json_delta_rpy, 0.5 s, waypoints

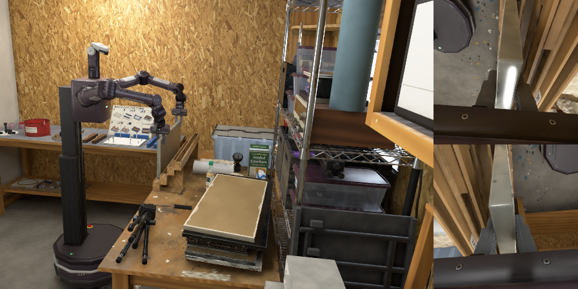R 519 -199 282, 4 34 -94, -99 12 0, 22. L 582 310 282, -4 -34 -94, 99 -12 0, 22. Base. Camera 777 -2277 861, 4 96 -27, 100 -3 6

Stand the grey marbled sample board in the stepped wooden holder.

{"right": {"position": {"x": -2.5, "y": 1.1, "z": 3.5}, "rotation": {"roll": 0.0, "pitch": -0.1, "yaw": 0.2}, "grip": 0.31}, "left": {"position": {"x": -2.1, "y": -0.9, "z": 3.8}, "rotation": {"roll": 0.4, "pitch": 0.0, "yaw": 0.2}, "grip": 0.31}, "base": {"forward": 0.2, "left": -0.3, "turn_left": 0.0}}
